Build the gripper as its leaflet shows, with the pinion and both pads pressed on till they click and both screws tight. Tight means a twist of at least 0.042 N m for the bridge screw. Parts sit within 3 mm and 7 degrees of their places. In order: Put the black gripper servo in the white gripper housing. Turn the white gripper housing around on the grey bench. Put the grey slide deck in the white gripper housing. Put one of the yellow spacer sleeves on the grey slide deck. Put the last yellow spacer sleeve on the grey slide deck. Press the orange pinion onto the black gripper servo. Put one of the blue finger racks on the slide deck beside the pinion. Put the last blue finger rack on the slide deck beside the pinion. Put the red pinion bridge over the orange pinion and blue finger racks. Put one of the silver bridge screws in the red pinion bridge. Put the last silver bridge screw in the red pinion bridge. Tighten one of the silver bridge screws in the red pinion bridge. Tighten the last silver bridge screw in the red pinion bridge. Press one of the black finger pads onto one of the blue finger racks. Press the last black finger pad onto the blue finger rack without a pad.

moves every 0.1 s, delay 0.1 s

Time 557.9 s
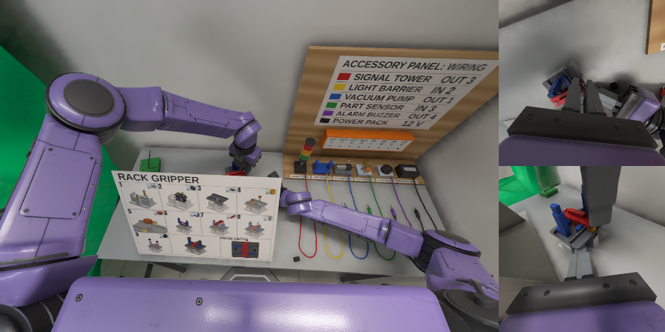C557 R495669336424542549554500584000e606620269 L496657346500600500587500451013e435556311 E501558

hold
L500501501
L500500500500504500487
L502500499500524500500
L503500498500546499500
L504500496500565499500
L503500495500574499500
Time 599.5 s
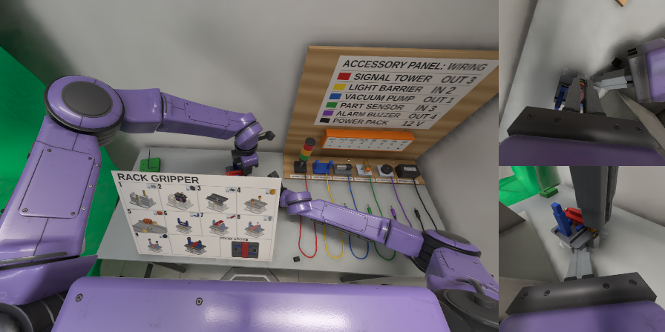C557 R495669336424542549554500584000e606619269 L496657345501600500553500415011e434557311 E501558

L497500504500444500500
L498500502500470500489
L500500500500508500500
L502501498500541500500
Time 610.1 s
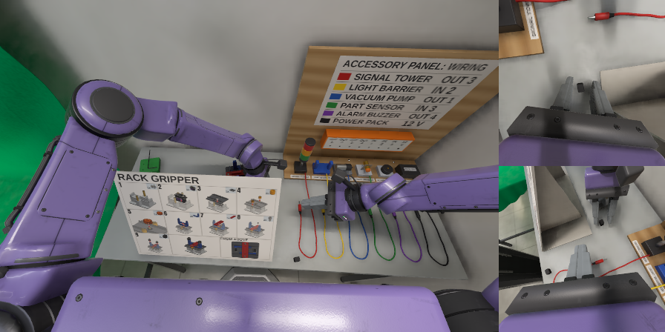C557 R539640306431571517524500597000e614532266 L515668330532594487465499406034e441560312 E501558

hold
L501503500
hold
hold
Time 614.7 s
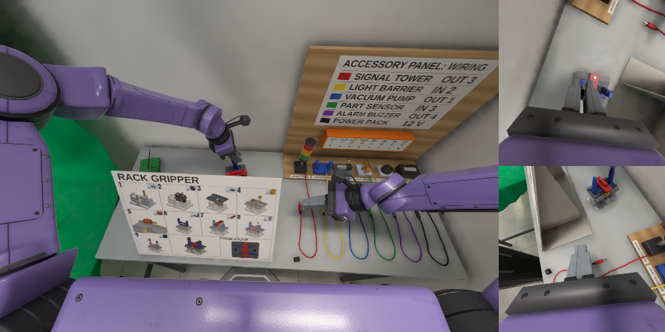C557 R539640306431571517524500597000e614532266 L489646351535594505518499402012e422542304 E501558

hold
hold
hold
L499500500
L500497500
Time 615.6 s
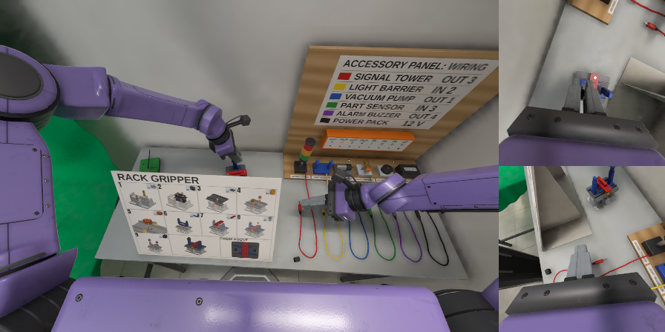C558 R539640306431571517524500597000e614532266 L489646351534594505518499402012e422542304 E501558

L501503500
L500505500
L500505500
hold
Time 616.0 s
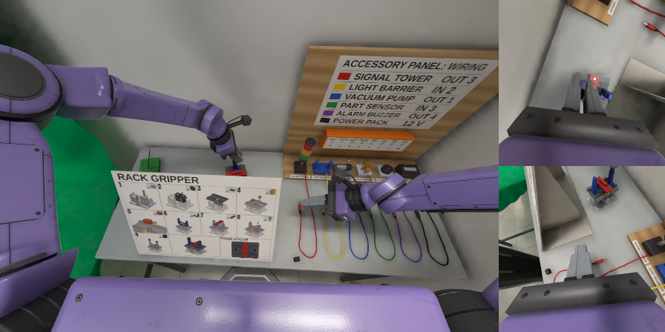C557 R539640306431571517524500597000e614532266 L490646351534594505518499402012e422542305 E501558

hold
hold
L500500500
L499498501
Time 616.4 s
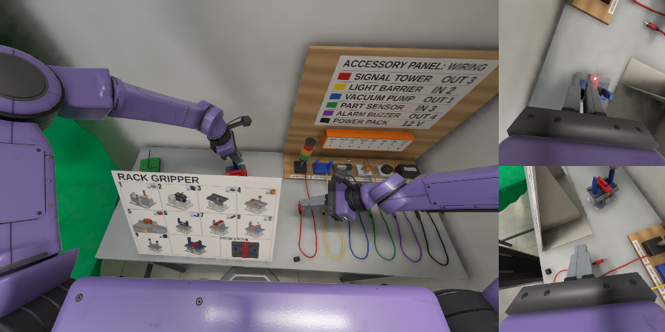C557 R539640306431571517524500597000e614532266 L490647351534594505518499402012e422543305 E501558

hold
L499499500
L500501500
L500502500
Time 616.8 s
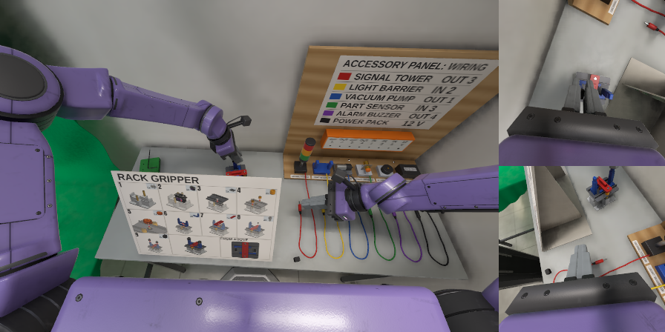C557 R539640306431571517524500597000e614532266 L490646351534594505518499402012e422542305 E501558

hold
L500502500
hold
hold
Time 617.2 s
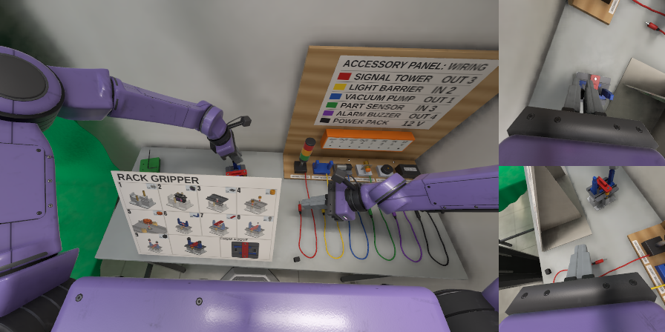C557 R539640306431571517524500597000e614532266 L490647351534594505518499402012e422543305 E501558

hold
L500503500
L500506500
L500509500
L500510500
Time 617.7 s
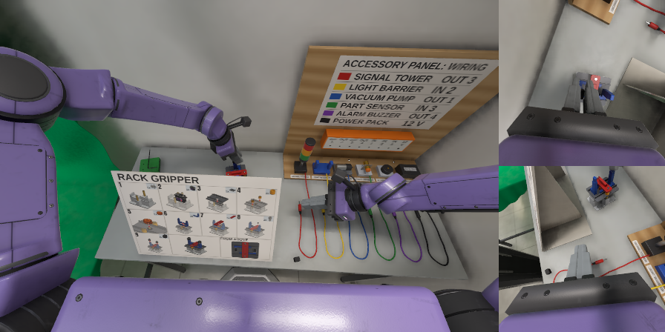C557 R539640306431571517524500597000e614532266 L490648351534594505518499402012e422543305 E501558

hold
hold
hold
L500506500500501500500
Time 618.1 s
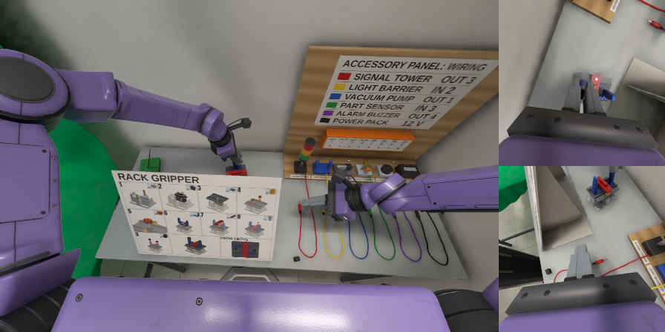C557 R539640306431571517524500597000e614532267 L490649352534594506518500402012e423544306 E501558

hold
hold
hold
hold
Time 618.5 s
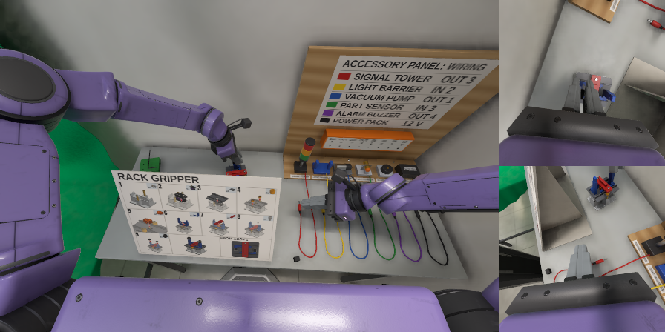C557 R539640306431571517524500597000e614532267 L490649352534594506517500401012e423544306 E501558

L499501500
L499497500
L499495500
hold
hold
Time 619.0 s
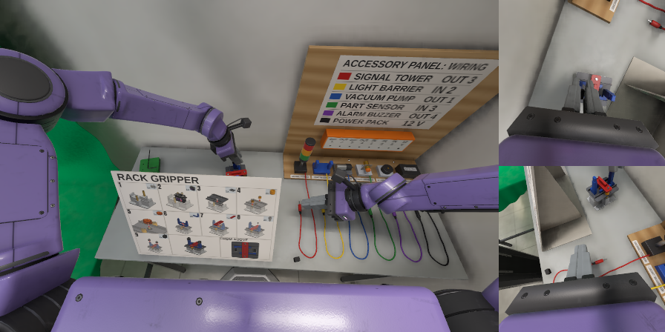C558 R539640306431571517524500597000e614532266 L490648351534594505517500401012e422544305 E501558

hold
hold
hold
L500499500
hold
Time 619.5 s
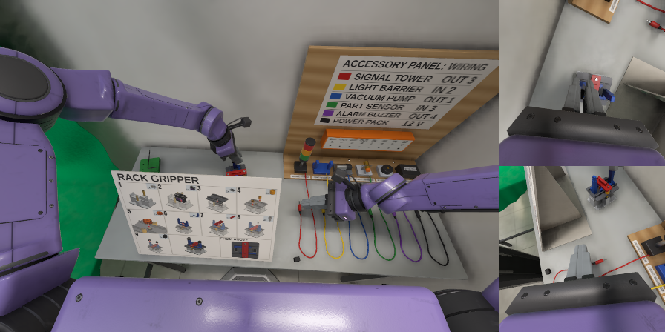C558 R539640306431571517524500597000e614532266 L490648351534594506517500401012e422543305 E501558

hold
L500502500
L500504500
L500505499
L500503499500500500514
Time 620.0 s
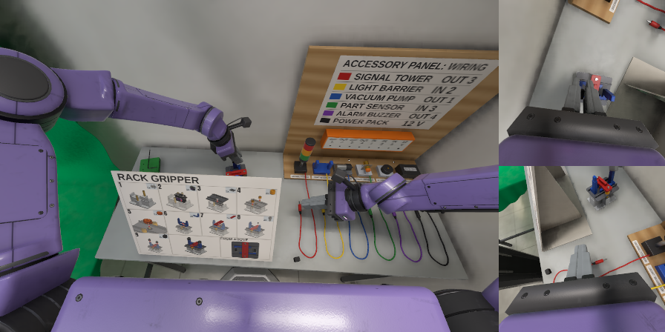C557 R539640306431571517524500597000e614532266 L490649351534594506517500401012e422544305 E501558

L500501499500500500508
hold
L500500500
hold
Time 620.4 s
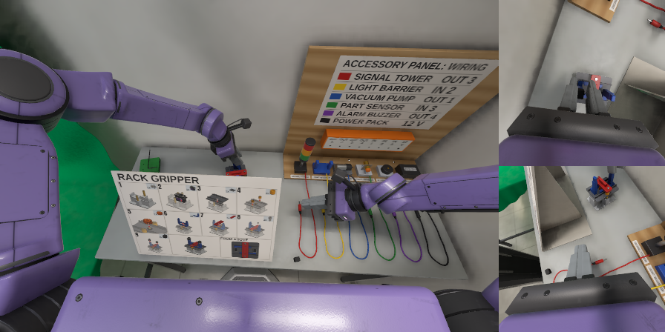C557 R539640306431571517524500597000e614532266 L490649351534594506517500401020e422544306 E501558

hold
R500504492500497500533 L500494500e502494498
R500509483500494500500 L499486500500500499500
R501517469500488500500 L495475500501500496500
R501524457500484500500 L489467500501499491500
R501530447500480500500 L481455500503499484500
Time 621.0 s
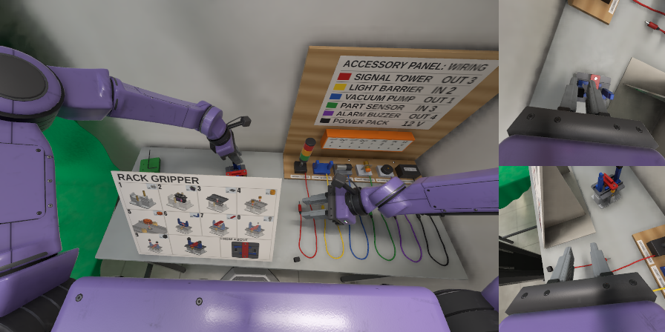C557 R539644301430571512517500599033e615535267 L489645351536593506517500401020e419541303 E501558

R500533442500479500500e502520518 L474446500503499479500
R500531444500479500500e501520519 L471440500504500476500
R501528449500481500500 L470441500504500475500
R502522459500485500500 L475449500504500478500
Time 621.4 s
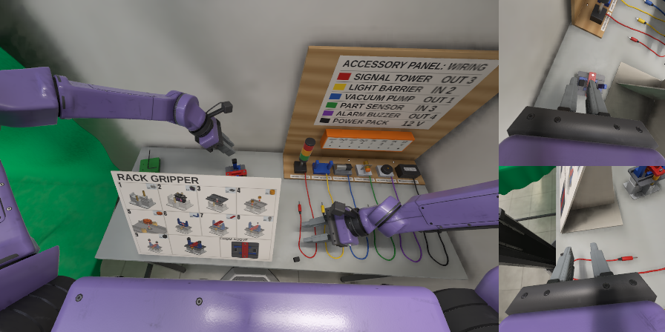C557 R540653284429571497495500600033e616541272 L482629351554583510518500402020e397543293 E501558

R502517470500488500500 L481460500503500483500
R502511480 L488474500502500489500
R501507489499495500500 L493484500501500493500
hold
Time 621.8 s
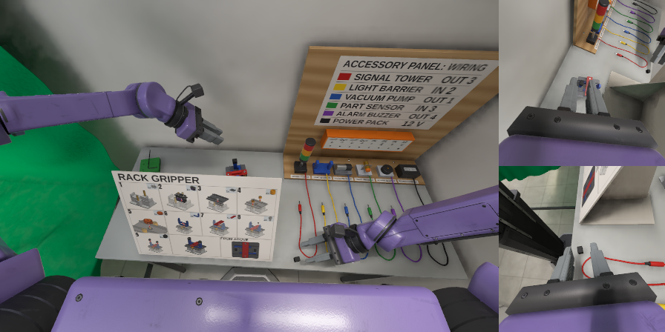C557 R540658275430571489484499599033e617545275 L476617352567573512518500402020e387548286 E501558

hold
R500500499
hold
hold
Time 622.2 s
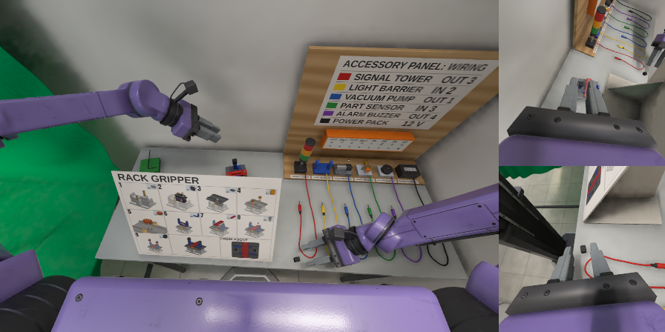C557 R540659274430570487481500598033e616545276 L475616351570571513518500402020e385549285 E501558

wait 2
R494509499
R488518497
R483526496
R483527496500501499500
